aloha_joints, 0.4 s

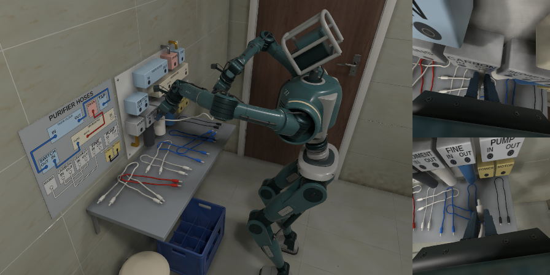R joints 119 20 -105 107 79 -73 83, 494 -16 1069, 57 5 -82, 11 -99 2, 13. L joints 116 36 -120 81 87 -54 48, 655 231 1045, 58 0 -81, 0 -100 0, 13. Torso joints 375. Base. Camera -12 1299 1763, 31 -77 -56, -93 -38 1
[2.025, 0.627, -2.097, 1.413, 1.522, -0.936, 0.836, 0.12, 2.071, 0.347, -1.828, 1.867, 1.383, -1.273, 1.456, 0.12, 0.375, 0.000, 0.000, 0.000]

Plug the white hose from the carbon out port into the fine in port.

[2.002, 0.606, -2.092, 1.362, 1.518, -0.915, 0.819, 0.00, 2.065, 0.345, -1.830, 1.857, 1.384, -1.269, 1.446, 0.00, 0.375, 0.000, 0.000, -0.001]
